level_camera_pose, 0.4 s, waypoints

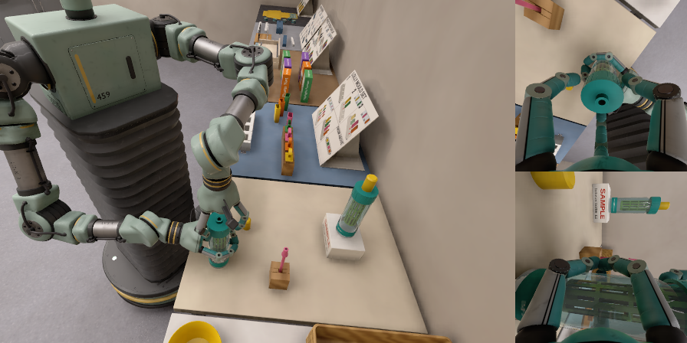R -19 649 397, 99 17 -2, 13 -86 -50, 3, tips 0 -9 142, 3 0 138, -13 8 140. L -58 546 385, 0 100 0, -59 0 -81, 69, tips 0 43 147, 37 -21 147, -37 -21 146. Base. Camera 1511, 5 68 73, 100 -7 0
R495662349599517498513414450003t500500500i500500500m500500500 L486637346500600500441500419069t500500500i500500500m500500500 B500500500

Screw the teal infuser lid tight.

R495662349599517498513415450012t500520488i481491485m526484484 L486637346500600500537500407069t500499499m501500500
